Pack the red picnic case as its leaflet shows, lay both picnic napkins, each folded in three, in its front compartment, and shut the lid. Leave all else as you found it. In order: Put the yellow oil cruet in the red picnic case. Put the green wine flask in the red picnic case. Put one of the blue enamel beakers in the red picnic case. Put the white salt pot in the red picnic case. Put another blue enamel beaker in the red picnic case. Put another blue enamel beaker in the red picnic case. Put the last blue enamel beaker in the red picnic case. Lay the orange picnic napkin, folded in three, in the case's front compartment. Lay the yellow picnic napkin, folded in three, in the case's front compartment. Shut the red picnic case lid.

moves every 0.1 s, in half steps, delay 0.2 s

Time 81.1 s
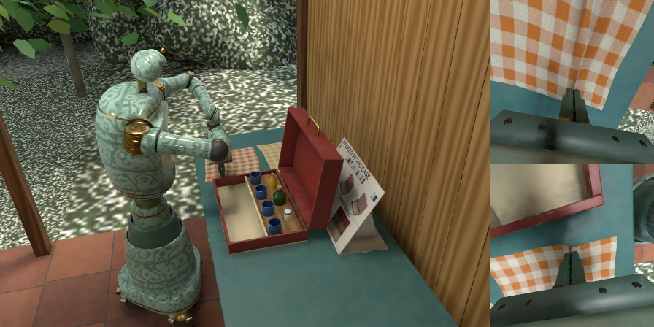C531 R453784693500600500401500484002e459709623 L443784755500600499401500485002e409704813

hold
hold
hold
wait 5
R504480502 L506480500
R511456503500498500500e504478499 L511454500500498500500
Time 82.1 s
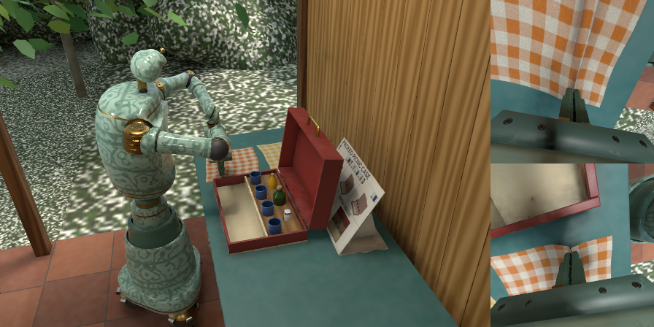C531 R453782693500600500401500485002e460708623 L443783755500600500401500485002e408703814

R521428505e506460497 L518426502
R527408505e507442499 L524406502
R530398505e506434500 L527396502501498501500
R530396505499498501500e503434500 L527394502
R530394505e500434503 L527394502500498500500
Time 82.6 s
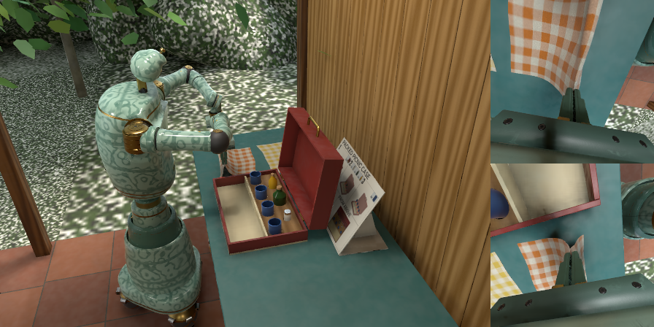C531 R458765694500600500401500484002e461699622 L448765755500600499401500484002e408697814

R530394505499498499500 L528392504500498500500
R530396505 L527392502
R530396502500498500500 L527394496501498501500
R530404482e494464500 L530404477e532442473
R532418458500498500500e488454467 L532422450
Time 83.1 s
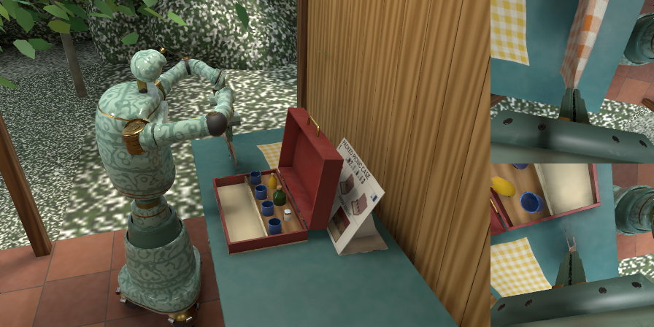C531 R467736695500600500402500482002e460680623 L456735756501600500402500482002e410684813

R530452424e485456435 L529452420500498500500
R524480400 L522482399
R521496392 L520498390
R520500390 L521502389
R517504390 L520502390
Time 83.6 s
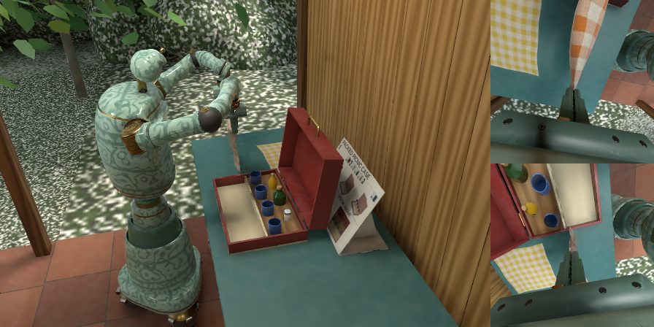C531 R475721678500600500402500481002e457670610 L463721737500600501402500481002e424671801

R515504391 L520502390
R517502393 L520502390
R518502392 L520502390
R518502392 L520502390
R518502392 L520504390
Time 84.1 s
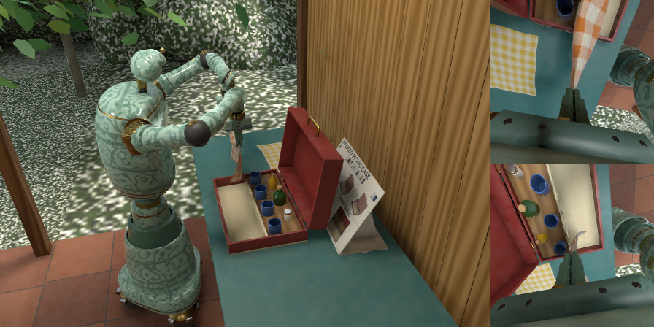C531 R480722648500600500402500481002e448670585 L469722707499600501402499480002e442666777

R518502392 L518504389
R520502393 L518502392
R518502394 L520502393
R517502399 L520502396
R513500418 L515502417
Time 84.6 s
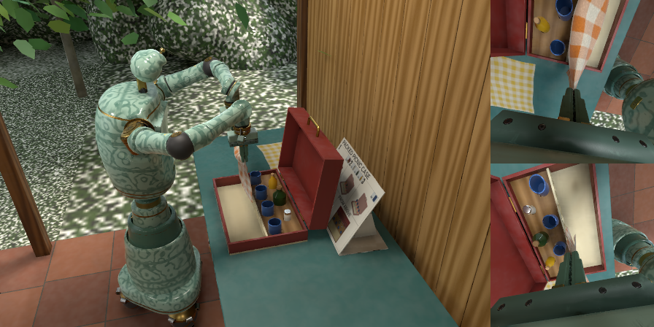C531 R485722621500600500402500481002e435672568 L474723680499600501402499480002e450666748

R508500445 L508502445
R505498473 L505500473
hold
hold
hold
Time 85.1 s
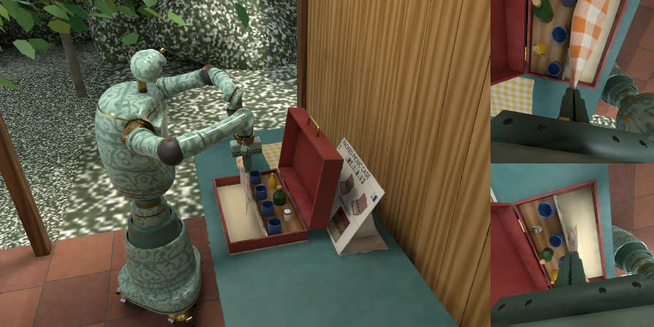C531 R489723602500600500402500481002e429674561 L478723661500600500402500481002e449669727

hold
hold
hold
hold
hold
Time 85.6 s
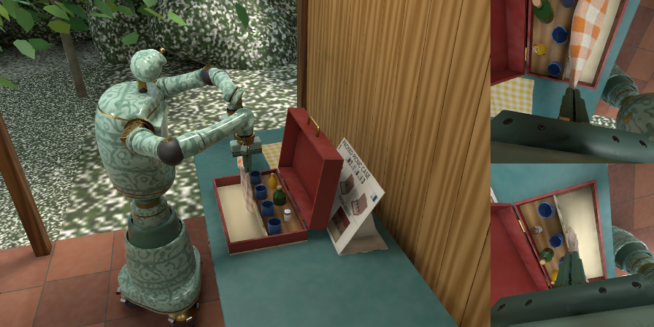C531 R489723602500600500402500481002e429674562 L478723661500600500402500481002e449669728

hold
hold
hold
hold
hold
hold
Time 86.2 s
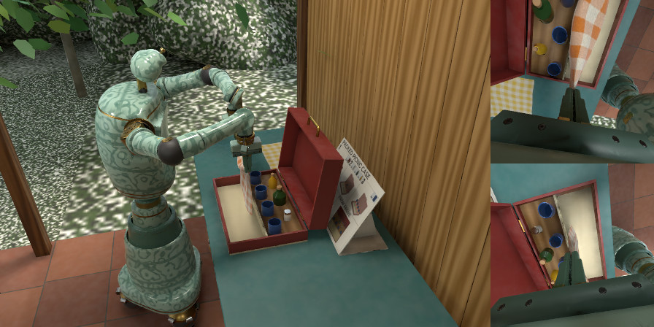C531 R489723602500600500402500481002e429674562 L478723661500600500402500481002e449669728

hold
R499518501 L500518500
R499536501 L500538500
R500552500 L500552500
R497560500 L497558500
R483560497 L483560497
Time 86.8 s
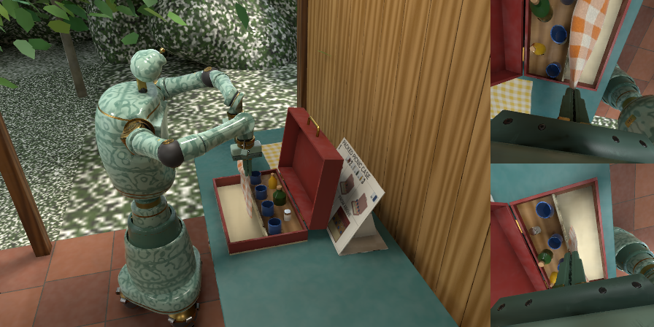C531 R489728602500600500402500481002e429675561 L478729661500600500402500481002e450671728

R469556494 L470556495
R461550493 L461550493
R456548492 L456548492
R454548492 L454550492
R454548492 L454548492
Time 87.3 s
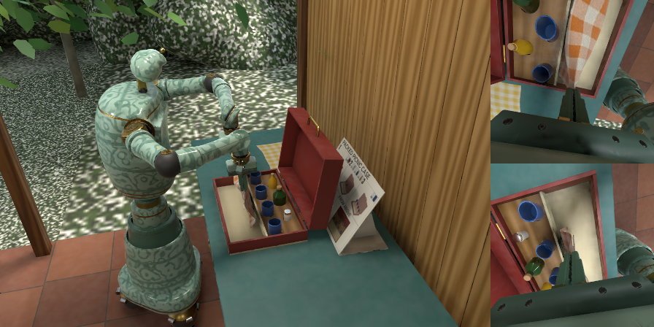C531 R483743601500600500402500481002e425683557 L472743660500600500402500481002e452679729

R456546492 L455546490
R455546493 L455546490
R454546492 L456546492
R459548492 L461548493
R493542498 L492542500
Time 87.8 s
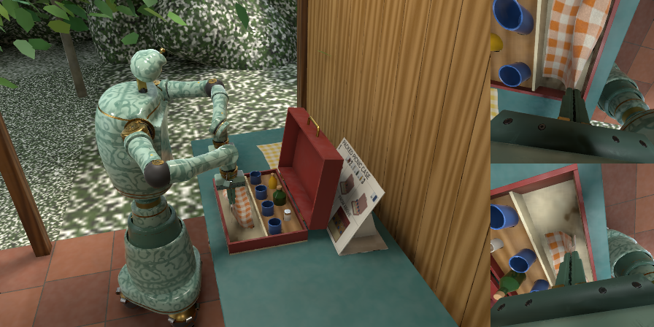C531 R470758598500600500402500481002e417689552 L459758657500600500402500480002e452685727

R527534505 L525536506
R548530510 L549530511
R556528513 L556528513
R555530511 L555530511
R552536508 L552536511
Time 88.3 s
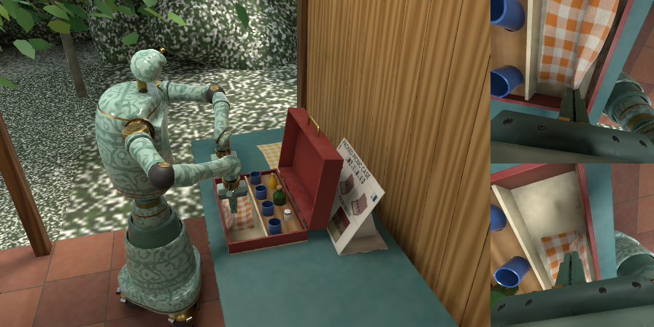C531 R474769599499600500402499481002e419692553 L463769658499600500402499480002e452693727

R549542508 L546544511
R544546508 L541548508
R534540507 L534542507
R524530505 L524532505
R513516502 L511516503
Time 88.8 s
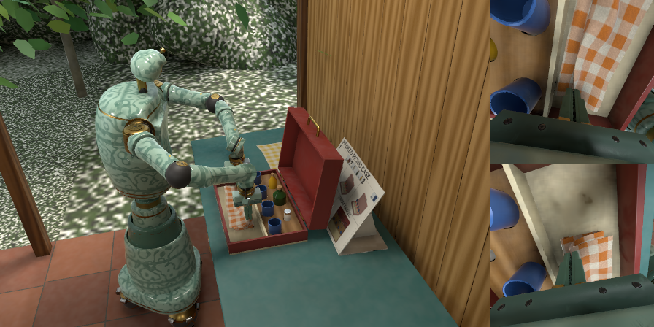C531 R486779601499600500402499481002e432697562 L475780660499600500402499480002e451703725

R504504502e507494504 L504504502
Re504494502
hold
hold
R499500499500500500515 L497500500500500500515
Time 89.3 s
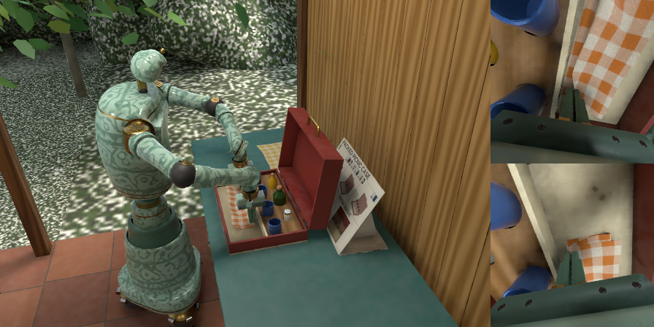C531 R489783602500600500402500481002e435698564 L478784661500600500402500480002e450707724

hold
R499498501
hold
R500498500 L501496501
R500488500 L501480501
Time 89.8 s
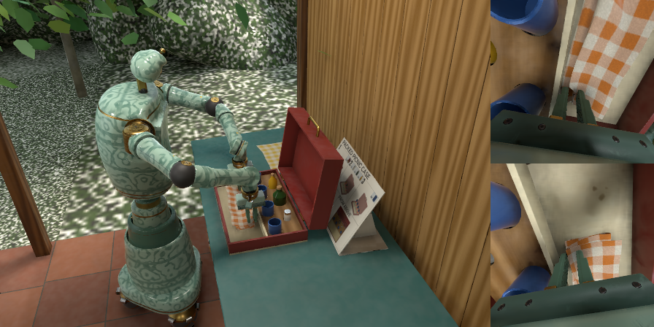C531 R489783602500600500402500481017e435698564 L478784661500600500402500480016e450707724

R500472500 L500456500
R499448501 L499426499e508448509
R499428501 L501408504500498500509e510436513
R499420501 L513424529499484496500e510444537
R499426501500500500523 L528456553496468493515e510460560
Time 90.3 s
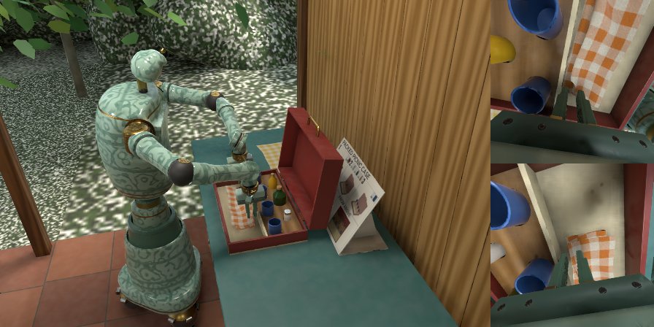C531 R489775602500600500402500481017e434695563 L478772661500600500402500480017e452701726

R499444501 L542486576493454493500
R499462501 L550504590492444491512
R500482500 L550512593492444488500
R500494500 L550514593493444487511
L551514595492442488500
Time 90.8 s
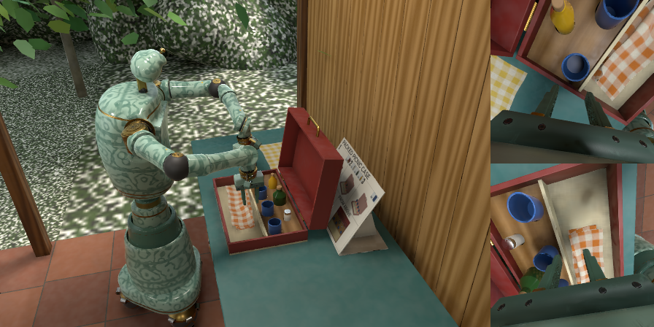C531 R489760602500600500402500481040e431688561 L487765677507600496414505449049e454691743

L550514593492444488512
L551514595492444488500
L550514596493444487512
L551514597492442486500
L550514596490442487511e489500538
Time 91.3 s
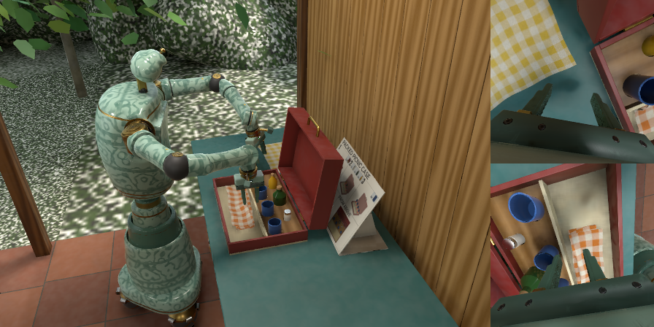C531 R489760602500600500402500481040e431688561 L503770705522598497459507409084e452691761

L550512596492444488500
L547510590493448487505
L535510569496460490500
L521506546497474494500
L509502521499486496500
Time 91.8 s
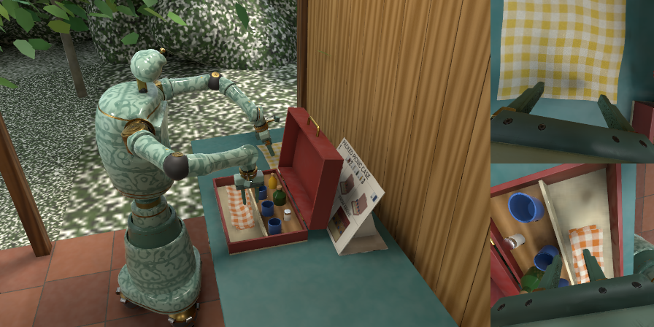C531 R489760602500600500402500481040e431688561 L516774731532595505511501401100e449692772

hold
L500498500
hold
R500500503 L499502499
R498500518 L500516497
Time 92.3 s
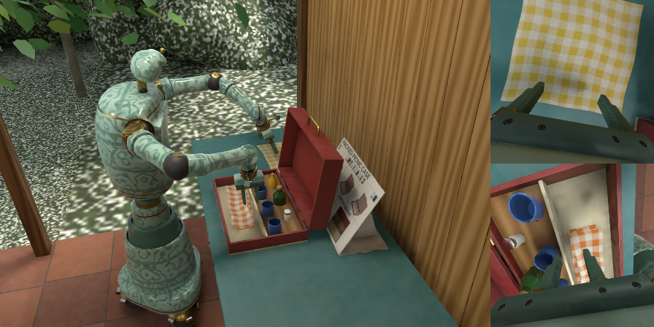C531 R489760602500600500402500481040e431688561 L519774735534594507520500402100e448693773

R498500538 L504532496500496500500
R500500566500498500500 L507546496
R501500588 L509552497500496500500
R498502599 L504546499
R497502602 L499534499
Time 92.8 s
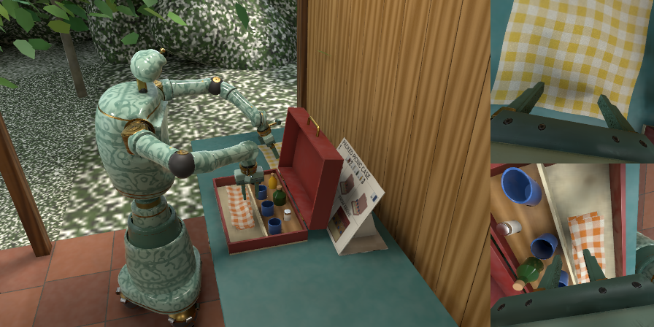C531 R489760613500600500402500480040e435688565 L520782734533594508522500402100e449698770

R497500602500498500500 L482516495
R499500603 L463506493
R500502602 L442506491e494480525
R499502600501498499500 L425506488e492476530
R499502600 L417506485e491482528
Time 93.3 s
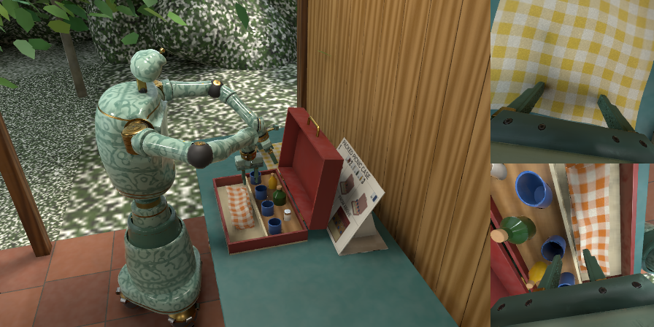C531 R489761641500600499402500479040e449689580 L515788733534594508523499403100e449702770

R499502603 L417506485e489488527
R499502600 L418508487e491490520
R500502599500498500500 L417508485
R500500599 L414508485
R499502600501498499500 L414508485
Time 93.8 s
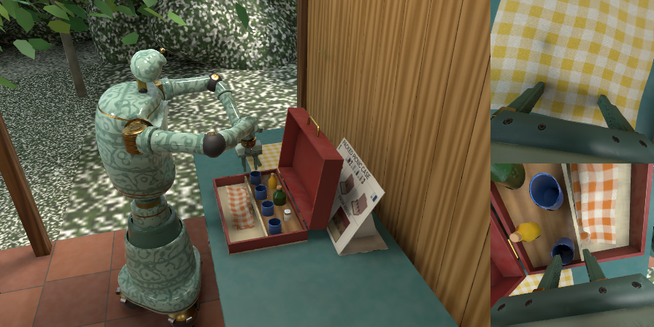C531 R489762669500600499402500478040e458691602 L494788729535594508523500403100e446696777

R500508596 L415508487
R501518588 L418508487
R501528557 L432508490
R502532523 L451508495500502503496e502502496
R501520504 L473504501501508504500
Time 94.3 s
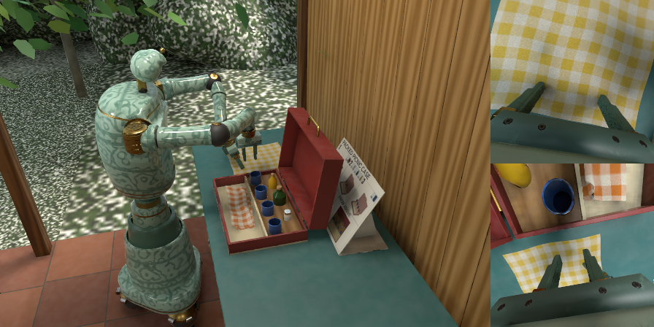C531 R488765695500600499403499477040e461694628 L473787724534594508523500403100e445696780

R501506499 L490500512504518507490
L499490528507536510500e475500543
L505480540507552513491e463492557
L507474545508558514500e463474554
L507470545510560513491e468464542
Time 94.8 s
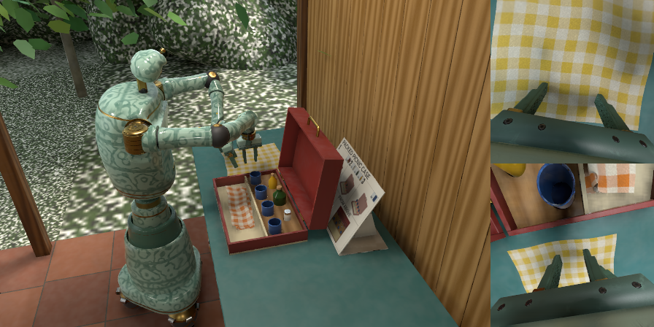C531 R488769696500600500403500477040e461697631 L469786728530595504502503400079e442695785

L506472544510562513500e466478540
L507472545510562513490e464492540
L506472547508562514500e468488533
L506472547510562516491e475482523
L506472547511562514500
